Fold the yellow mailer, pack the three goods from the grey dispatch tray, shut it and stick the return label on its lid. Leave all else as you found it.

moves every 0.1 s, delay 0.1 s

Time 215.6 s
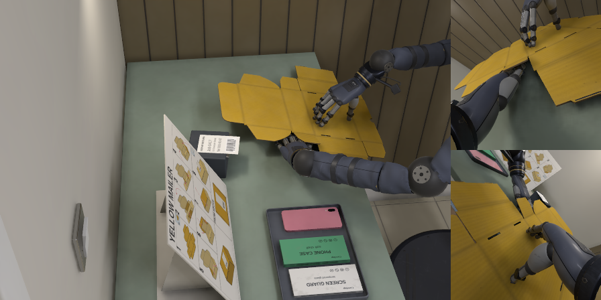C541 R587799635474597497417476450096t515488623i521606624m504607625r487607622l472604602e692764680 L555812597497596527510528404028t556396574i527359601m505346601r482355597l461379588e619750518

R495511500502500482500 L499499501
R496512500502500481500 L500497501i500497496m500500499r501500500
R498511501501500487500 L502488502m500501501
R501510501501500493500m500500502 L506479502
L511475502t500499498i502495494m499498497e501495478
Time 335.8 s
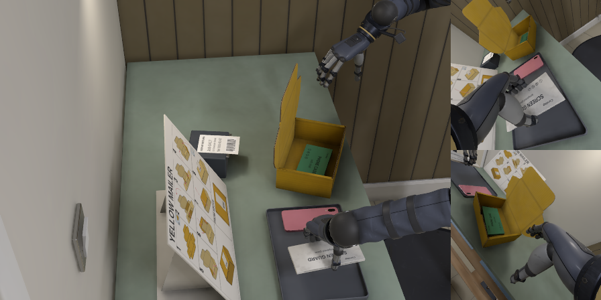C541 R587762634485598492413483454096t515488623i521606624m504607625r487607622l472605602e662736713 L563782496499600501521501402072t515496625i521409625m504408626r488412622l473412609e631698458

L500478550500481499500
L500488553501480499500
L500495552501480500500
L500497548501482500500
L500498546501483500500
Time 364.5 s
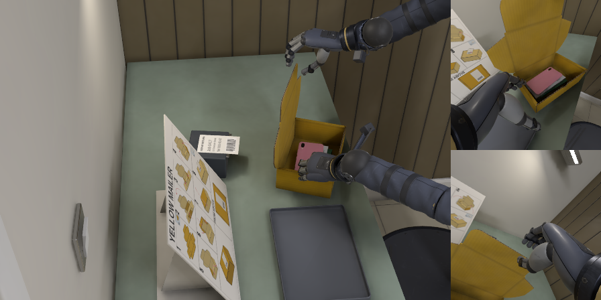C541 R551727600454588513416452525029t515525624i521569625m504569625r487570622l473572609e612737656 L569778552526587543585500448095t515508624i521398626m504398626r487398622l472399604e635726465

hold
hold
hold
hold
R498500501 L498500501 B498500500
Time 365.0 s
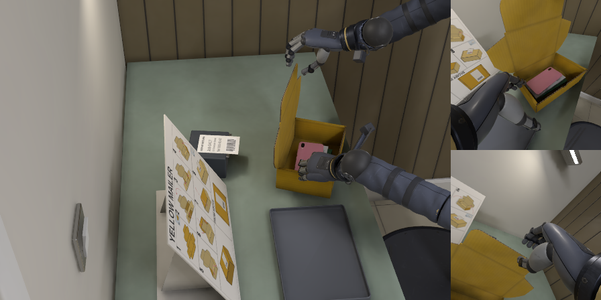C541 R551727600454588513416452525029t515525624i521569625m504569625r487570622l473572609e612737656 L569778552526587543585500448095t515508624i521398626m504398626r487398622l472399604e638733468

R495500501 L495500501 B496500500
R493499502 L493499502 B493500500
R491499502 L491499502 B490500500
R489499503 L489500503 B487500500
R488499503 L487500503 B486500500
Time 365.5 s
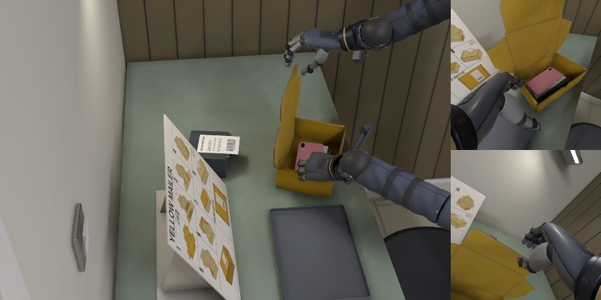C541 R550727600454588513416452525029t515525624i521569625m504569625r487570622l473572609e614736655 L568778552526587543585500448095t515508624i521398626m504398626r487398622l472399604e639735469

R487499503 L486499503 B486500500
R486500503 L486500503 B485500500
R486500503 L486500503 B485500500
R487500503 L487500503 B487500500
R489500502 L489499502 B489500500
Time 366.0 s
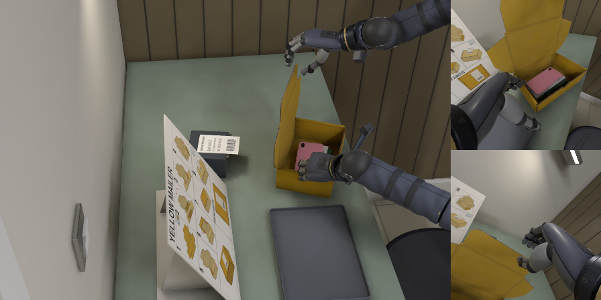C541 R550727600454588514416452525029t515525624i521569625m504569625r487570622l473572609e621735654 L569778552526586543585500448095t515508624i521398626m504398626r487398622l472399604e641739472

R491501502 L491500502 B490500500
R493500502 L493500501 B493500500
L497500501 B496500500
hold
R499501501
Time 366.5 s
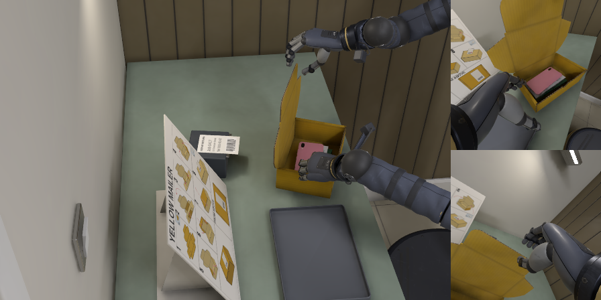C541 R551727600454588513416452525029t515525624i521569625m504569625r487570622l473572609e625734653 L569778552526587543585500448095t515508624i521398626m504398626r487398622l472399604e642740473

L499500500
R500500500
hold
hold
hold
R497510502498500494500t500504500i500496500m500495500r500495500l500495500 L500504500
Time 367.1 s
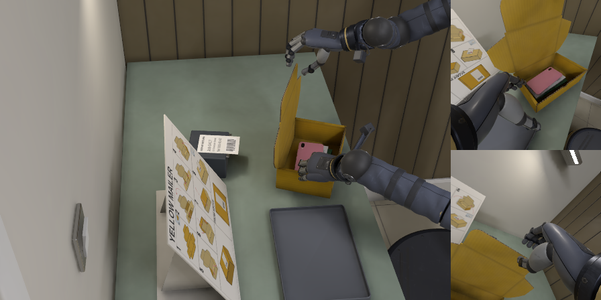C541 R551727600454588513416452525029t515525624i521569625m504569625r487570622l473572609e624734653 L569778552526587543585500448095t515508624i521398626m504398626r487398622l472399604e642740473

R493521503497500489500 L500508501
R492526503496500487500i500496500m500495500r500495500l500495500e499498500 L500511501
R493524503497500488500t500503500i500496500m500495500r500495500l500495500e496493504 L500510501500501500500
R496515503i500496500m500495500r500495500l500495500e497495505 L500508500
R499505501500500500500t500503500i500496500m500495500r500495500l500494500e500500503 L500506500
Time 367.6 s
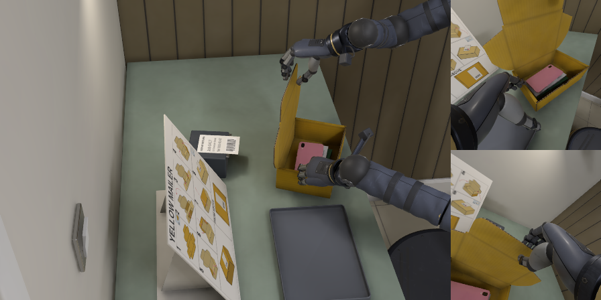C541 R548738601471595509409469527019t515529624i521564625m504562625r487563622l472565609e624733653 L569782552527587542585500447095t515508624i521398626m504398626r487398622l472399604e642742474

R502500499501500504500t500503500i500496500m500495500r500495500l500494500e502502503 L501505500
R502500499501500505500t500503500i500496500m500495500r500495500l500494500 L501504500
R502500500501500505500t500503500i500495500m500495500r500494500l500494500 L500505500
R502500500502500506500t500503500i500495500m500495500r500494500l500494500 L500505500
R502501499503500511500t500504500i500495500m500495500r500495500
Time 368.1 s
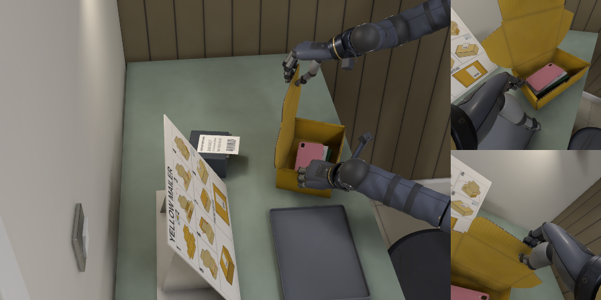C541 R548738601464593511411462526008t515533624i521558625m504554625r487555622l472556610e625734654 L569784552526587543585500447095t515508624i522398626m504398626r487398622l472399604e643743475

R503503499505500517500t500499500i500495500l501499499
R504504499506501520500i500495500 Li498501500
R503505499506501520500t501515495i499494497m500497498r500496500l501497499 L500503501
R503506500505500519500t503530488i499487493m501493496l501497499e507507509 Li497502500
R503508500505500518500t505540480i499482490m501491494
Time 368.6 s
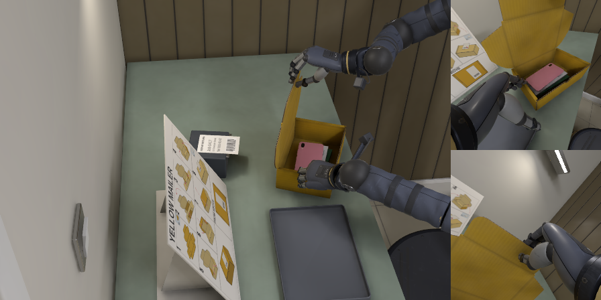C541 R550738601437576519428434521002t515533624i521551625m504550625r487551622l471557610e629739658 L569784552526587543585501447095t515508624i522397625m504398626r487398622l472399604e643743475

R503508500505501518500i499485492r502492496l502495498
R503509500505501517500m500490494r502491495 L500503500499500499500
R502513500504501515500t505535482r502490495 Li498503501
R500517500503501514500
R500524501503501514500 Li498504501
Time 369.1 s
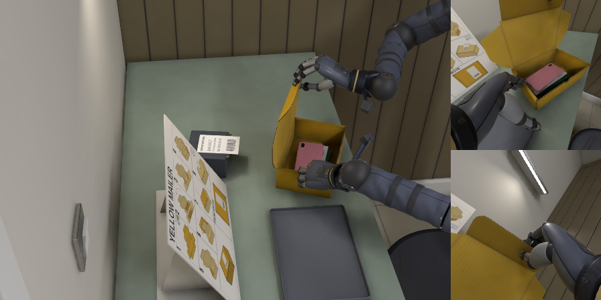C541 R551741600418552524450415514000t515537623i521550624m502550624r486550623l472556609e632743661 L569784552525587543585501447096t515508624i521397625m504398626r487398622l472399604e643743475

R499531502504501516500
R497537502506501522500l500499500 Li498505501
R496538503507501525500
R497527502504500517500
R498517502501500505500t505536481i499485493m503490496r502494498 Li497505502
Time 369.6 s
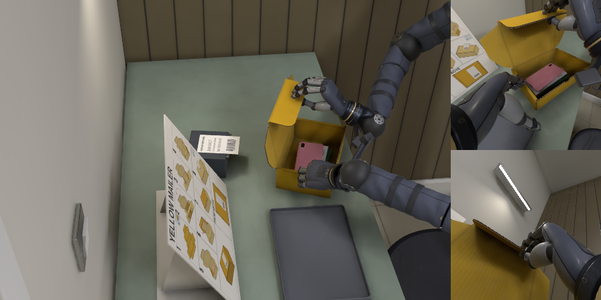C541 R551752600405515529486401503000t515537623i521550623m502551624r486550622l473553608e636748656 L569784552525587543585501447095t515508624i521397625m504399626r487398622l472399604e643743475

R498511502499500499500 Li497506502
hold
Rt505533482i500482491m502487494r502492496
hold
R501505501497500494500t502518493i500490496m502493497r501496498 Li498505501m500499499
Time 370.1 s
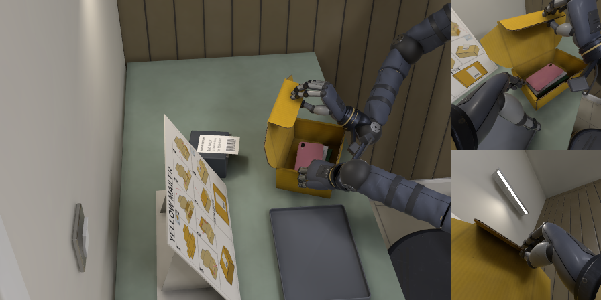C541 R551753600405511529489401502000t515539623i520551624m501553626r486551623l473553609e636748654 L569784552525587543585502447095t515508624i521398625m504399626r487398622l472399604e643743475

R504500500496500489500t501500500i499500500m502499499r500500501 L499502500
R507495499495500485500t500499500i499502500m501501500r500502500l500502500 L499501500m500499500
R508490499495500485500t500498500i499503500m500503500r500502500l500503500 L500501500i498505501
R508487499495500486500t500497500i500503500m500504500r500503499l500505500 L500500500
R508487499495500486500t500492500i500508500m499512500r501510499l500509500 L501499500
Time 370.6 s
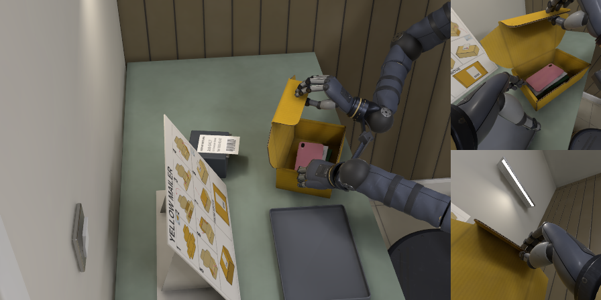C541 R554750599409530527471405508004t515536623i519555625m502555626r486554624l473555608e637749658 L569784552526587543585501447095t515508624i521399626m504398625r487398622l472399604e643743475

R511487497496500488500t500485501i501517500m501514499r501525499l499514501 L500493496
R516487496497500491500t500488500i502519499m502514499r501520497l498515501e499499501 L497483489m500501500
R520486494498500493500t500493500i502513500m502507499r501511498l500511500e499499499 L496476482i501498500
R522486494498501494500t500498500i501503500m501503500r501499499l501506500e501501497 L497478477i502496499
R522487494498501494500i500498501e502502495 L498481474i502496499
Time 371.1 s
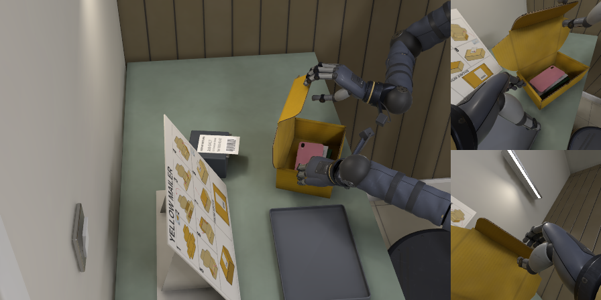C541 R564743597416549525453413514036t515522624i521575625m504572625r487575621l472573609e638749659 L567776546526587542585500447094t515508624i520400626m504398625r487398622l472399604e643737471

R522487494498500494500i500497501e501502494 L498482473
R522495505497494494500 L496487479502499499500
R524512525495485493500 L494494490505496498500
R526524543493478492500e537494582 L491498499507494497500
R528527549491475492500e546480592 L490499503508494497500
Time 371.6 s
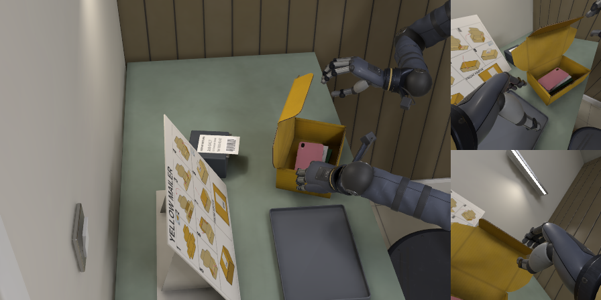C541 R576745603421561506440421510034t515522624i521572626m504572625r487573621l473574609e647749677 L565770537526583549588501452093t515508624i521402626m504399625r487398622l472399604e645734468

R526526546490475491500e551467588 L490500503508494497500
R522525541491475491500e554459576 L491501501508494497500
R515522534488481490500e546462555 L490501499508493497500
R505519528482492487500e532475531 L490500500508493497500
R496515523478500484500e519486516 L490501500507494498500
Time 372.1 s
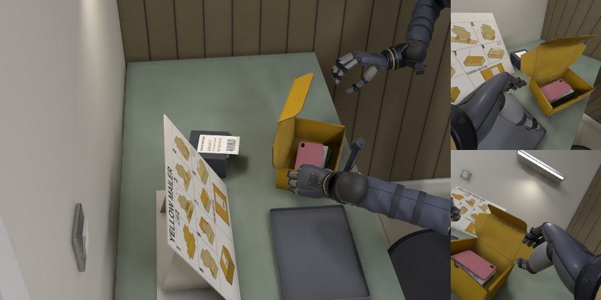C541 R587757621435569468427432500034t515522624i521572626m504572625r487573621l473574609e668735708 L560770538524574562592502462093t515508624i521402626m504399625r487398622l472399604e644738470

R492514520477503483500e511490509 L490501500507494498500
R490512518478504483500 L490501501508494497500
R489511517478504484500 L491500501508494497500
R490512517478504484500 L491500501508493497500
R490513518478504484500 L491500501508493497500
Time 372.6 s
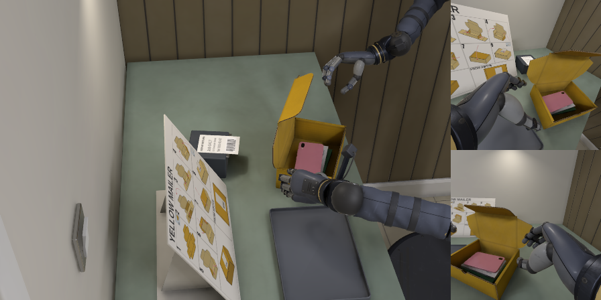C541 R583764630454567442412463528034t515522624i521572626m504572625r487573621l473574609e675729714 L554769539520563575596502472093t515508624i521402626m504399625r487398622l472399604e644742474

R490513517478503484500 L491501501508494497500
R491514517478503484500 L491501501508494497500
R492510513483503487500 L492501501506495498500
R496504506
hold
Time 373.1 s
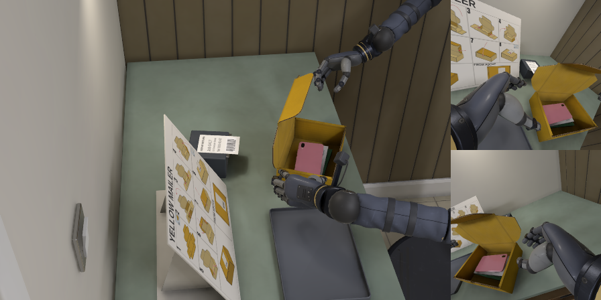C541 R579769637466552422408499540034t515522624i521572626m504572625r487573621l473574609e676726716 L550769540515552584598500483093t515508624i521402626m504399625r487398622l472399604e644746477

R501500500
R501500500500500500500
hold
Lt505497501i500497499m500499500
Lt532478501i502484494m500491499r500497499l500499500
Lt555449489i504467483m500476495r499488496l497495497
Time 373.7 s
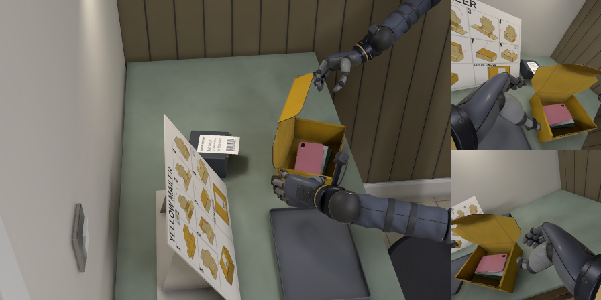C541 R579769637466552422408500540034t515522624i521572626m504572625r487573621l473574609e676726716 L550769540515552584598501483093t516508624i521402627m504398625r487398622l472399604e644746477

Lt553423469i505463478m500461486r497470486l494491494
Lt519414454i504469477m501464483r496468484l491484488
Lt487433460i502484486m501477486r496471480l490480482
Lm500488490l492483484
Lt487488493i501497496m500494494l496492491
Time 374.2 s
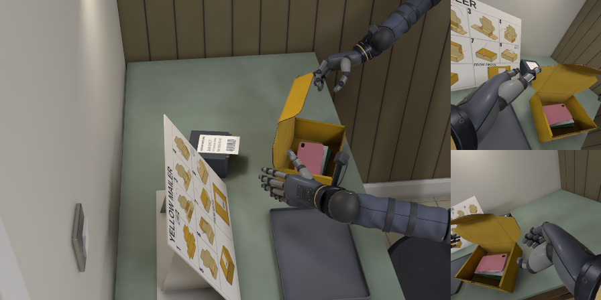C541 R579769637466552422408500540034t515522624i521572626m504572625r487573621l473574609e676726716 L550769540515553584598501483038t572411582i526360602m504354609r483362605l464386596e644746477

Lt493496499i501497496m500495495l499497496
Rt505501501i500504500m500501500
Rt529515498i501523499m500513503r500505501l500501500 Lt497499500
Rt548536486i503545492m500540502r499520502l497508499 Lt499499499
Rt547555468i505561476m500559492r497545496l493521495
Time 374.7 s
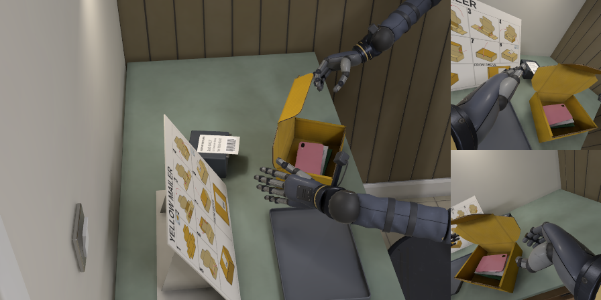C541 R579769637466552422408500540037t523525625i521578626m504575626r487574622l473574609e676726716 L550769540515553584598501483029t556397576i527359600m504347602r482355598l460377586e644746477

Rt521562456i505548474m501561479r496556483l490536486
Rt495551461i503524482m501538480r497545480l491535482
Rt487530476i501507493r498524484l494527481
R500500500t489512491i500503496m500509491r499510491
Rt493503500m500507493r499507492l499506493
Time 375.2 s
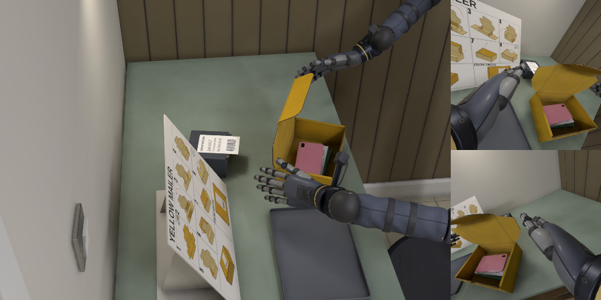C541 R579769637466552422408500540028t562600575i526640601m505647609r483637605l461616592e676726716 L550769540515553584598501483028t556396575i527359600m504347602r482355598l460377586e644746477

R498500495 L502499505
R495500485r500503497l500501499 L504499515
R493500478t500501500i500501499r500501499e483507491 L506500523
R492500476r500501500 L507501525
R492500476 L507500525
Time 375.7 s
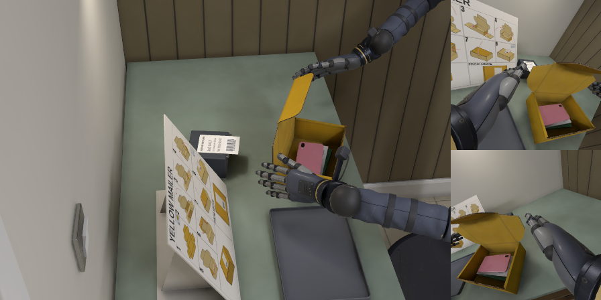C541 R577769632466552422408500540029t556603575i526643597m505654602r482644597l460623585e672728714 L551769546515553584598500483028t556396575i527359600m504347602r482355598l460377586e645747478

R493500476t496502500 L507500525
R496500479500503500500t494503500 L507499521500497500500
R501500484500507500500t495502500 L509500513500493500500i500498497
R505500486500510500500t498501500i501499501 L511501509500490500500i501498498
R507500486500511500500t498501500e498519485 L513501508500489500500i502499498
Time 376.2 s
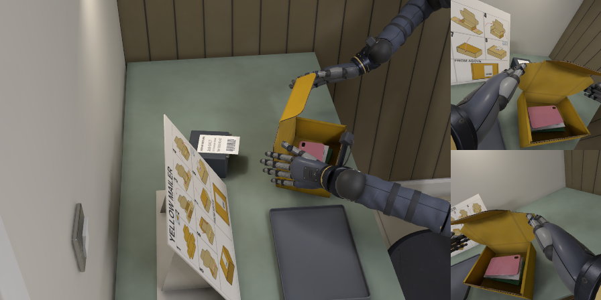C541 R574769621462552424411500545029t553605574i526645595m505654602r482645597l460623585e666735707 L555769556510553584599500488029t556396575i525357598m504347602r482355598l460377586e647748478

R508501488500509500500t501500500i502497504 L514501506500492500500i503499498
R511502490t501499500i502497504 L514501502500496500500i503499498
R512502490t502499500i503496505 L514502501
R512501490t501500500 L515501503i504500499
R510500488t501500500 L515501505i504500499
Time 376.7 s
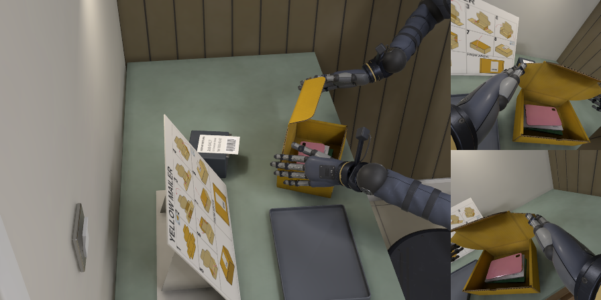C541 R578770616452552430417500556031t555604574i525646593m505654602r482645597l460623585e667742702 L561770558498552585600500502030t556396575i525355595m504347602r482355598l460377586e655748476

R508500486t501500500i503495506 L514500508i505501500
R507500483i504494507 L514500510i506501500
R506501482t501499500i503493507 L513501512i506502500
R504501483i502494506e492504491 L512501513i505501499
R503500483t500499500i501496504e491504491 L511500514i504500498
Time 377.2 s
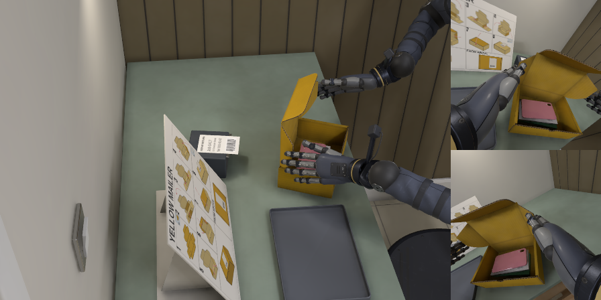C541 R582770610452552430417499556029t556604574i528643597m505654602r482645597l460623585e667746698 L568770561498552585600500502031t556396575i527354594m504347602r482355598l460377586e660749476

R501500483t500501500e491505489 L510499515i504501498
R499500482i500498503 L508499515i503502501
R496499483 L505499516
R492499485i500498503 L501498517i502503504
R490498486500502500500i500498502 L499498518500499501500i502503504
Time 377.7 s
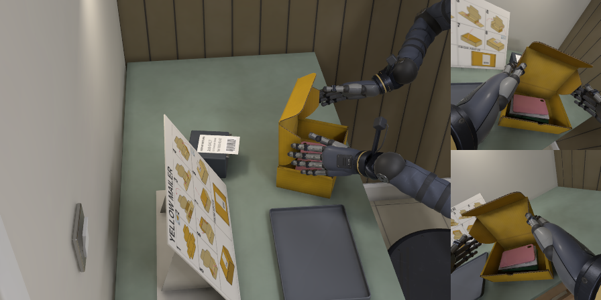C541 R582770602452552430417500556029t556604574i527642598m505654602r482645597l460623585e663749692 L572770568499552585600500501031t556396575i528354590m504347602r482355598l460377586e662754480

R489499487500506500500 L497499517500494501500i502503505
R489499488500509500500i501496503e488511475 L497499516500490500500i501503505
R489499488500511500500i502498502e488511472 L497499516500489500500
R497500500i502498502e497504491 L497500501499494500500i501503504
R511501523500497500500i502498502e515491527 L496502474499503500500i501503504
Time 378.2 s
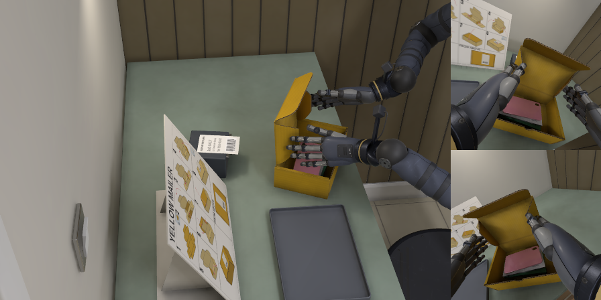C541 R576769596443552436425500566028t556604574i526642598m505654602r482645597l460623585e657754681 L570769577488552585599501514030t556396575i528356595m504347602r482355598l460377586e666765496

R520502541501490500500i502499501e527478552 L495503455499510500500i500504505
R521502544501489500500e531472554 L494502452500511500500
R515500544i500502498e529473544 L489500454i499500501e483449448
R506498546499506500500i499502498e525483528 L479498457500493500500i499497498
R499498542499514500500e518494513 L476497465500485500500i499497497
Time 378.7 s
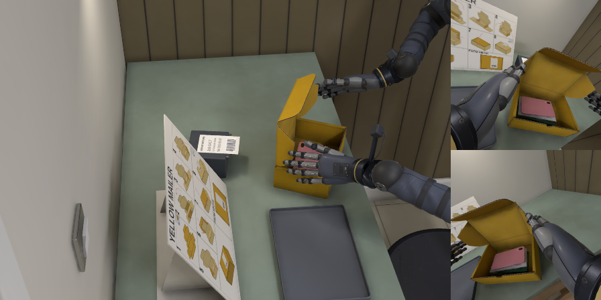C541 R584770613450553431419499558028t556604574i528641599m505654602r482645597l460623585e669745701 L567770557497552585600501503028t556396575i528360600m505347602r482355598l460377586e660746472

R498499525500511500500i499501499 L486499481500489500500i499499498
R499499508 L495500494
hold
hold
hold
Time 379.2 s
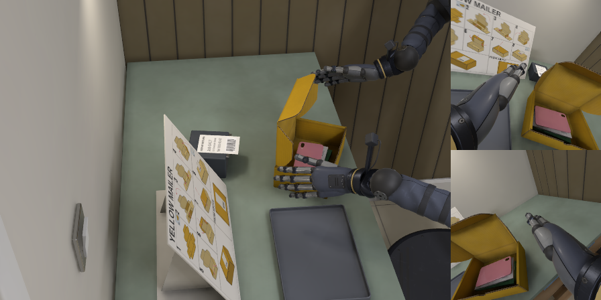C541 R583769625441552438427499569029t556604574i527643597m505654602r482645597l460623585e674743704 L560769548485553584599501517029t556396575i527357597m505347602r482355598l460377586e662746473

hold
L501499501
hold
hold
hold
Lt505503501i499502503m500501501
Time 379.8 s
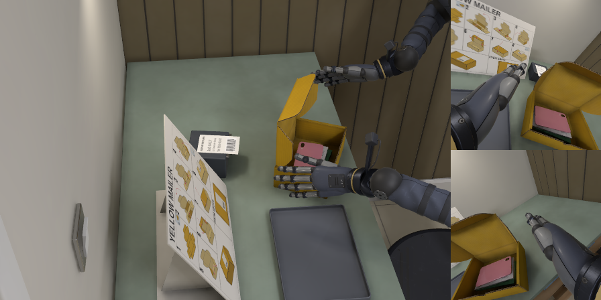C541 R583769625441552438428499569029t556604574i527643597m505654602r482645597l460623585e674743704 L560769548485553584599501517029t556396575i527357597m505347602r482355598l460377586e662747473

Lt520524515i497512513m500509509r501503503
Lt519554534i496522520m500524518r502513512l502504505
Lt493581546i495530522m499531519r503520516l506509510
Lt448592537i497522514m499532514r504529518l510515514
Lt442567518i498517508m500522507r503525513l508511510
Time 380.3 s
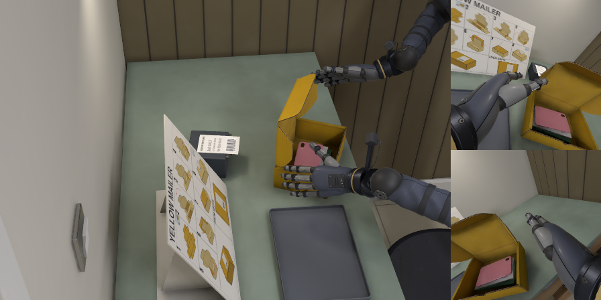C541 R583769625441552438428499569029t556604574i527643597m505654602r482645597l460623585e674743704 L560769548485553584599501517065t569459614i522382619m504374621r485371611l464383592e662747473

Lt462537502m500515503r502517507
Lt487516497r501508503l502505504
Lt493506498i500501501
Rt501499501i500499501
Rt516486509i498493508m500495505r500498501 Ll501500500
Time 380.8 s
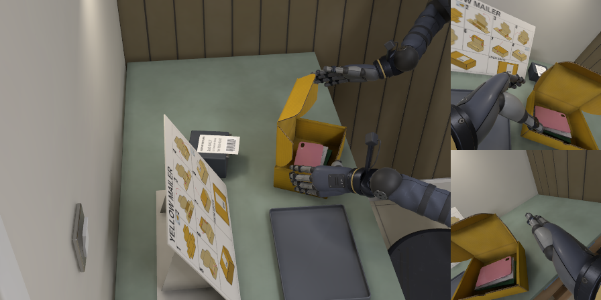C541 R583769625441552438428499569029t556604574i527643597m505654602r482645597l460623585e674743704 L560769548485553584599501517096t518513623i521394624m504393626r488393622l471396602e662747473

Rt522458526i496480518m500484513r502491509l501498503
Rt507429542i495472522m499469519r503483514l504496506
Rt467411542i496472518m499466517r504472519l508489512
Rt445422526m500469510r503479513l510484514
Ri499489505r502483508
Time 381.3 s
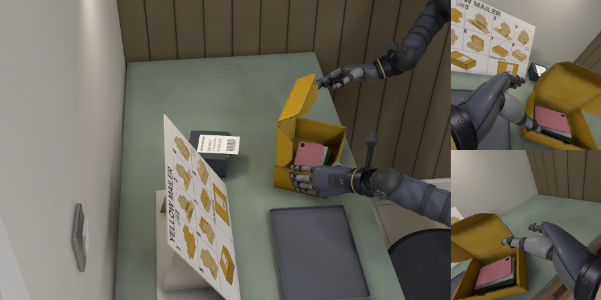C541 R583769625441552438428499569077t557524622i522613621m504619623r486622615l466616594e674743704 L560769548485553584599501517096t515512623i521394624m504393626r488393622l472396602e662747473

Rt474475498r501488504l504492506
Rt490490497
Rt493496498
Rr500499501
hold
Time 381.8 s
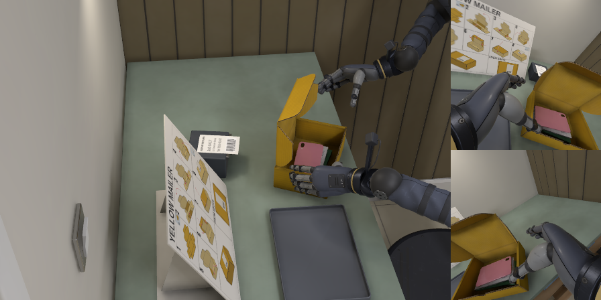C541 R583769625441552438427499569096t517487623i521605624m504607625r487607621l472605602e674743704 L560769548485553584599501517096t515512623i521394624m504393626r488393622l472396602e662747473

Rt499506502i500499501m500498501r500497500l500499501 Lt500495501i500503501m500502500r500502500l500501501
R496494507506496503500t499514502i500490501m500489500r500488500l500493504 L492494498497505506500t500485501i500514501m500510499r500510500l500507504
R491487516515491508500t500515502i500487501m500488500r500488500l500492504 L480487494493511514500t500484501i500515501m500512500r500512500l500509505
R488483521520489510500i500487500m500489499r500488500l501492504 L472483490490514519500t500487500i500512500m500512500r500511500l501510505e467469483
R488483521520489510500t500505500i500489500m500488500r500488500l501491504 L471483488490513519500t500488500i500511500m500512500r500511500l501510504e477493501
R487483519519489510500i500488500m500488500r500488500 L473483491490514519500t500493500i500511500m500512500r500511500l501511502e484517519
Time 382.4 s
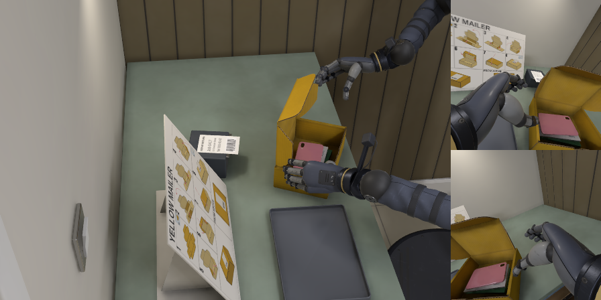C541 R580765631442558442422481559076t515502626i521592625m504595625r487594622l472597606e674737709 L553765546487557581598518503074t515496624i521409625m504405625r488405622l472404607e653738468

R484483515518488510500t500501498i500495500m500488500r500489500l500490502 L474484497490515519500t500493500i500504500m500512500r500511500l500510501
R477485509516488508500t500508499i500495500m500495500r500495500l500494501 L474484506491514518500t500496500i500504500m500505500r500505500l500504500
R469488501512489506500t500510500i500497500m500496500r500497500l500496500 L473487517494512513500t500501500i500501500m500501500r500505500l499502500
R464490494508490504500i500493500l500497500e472489496 L473490526496511508500t500494500i500506500m500501500
R461491490506490502500t500501500i500498500l500499500 L473492532496511506500t500499500i500502500m500502500
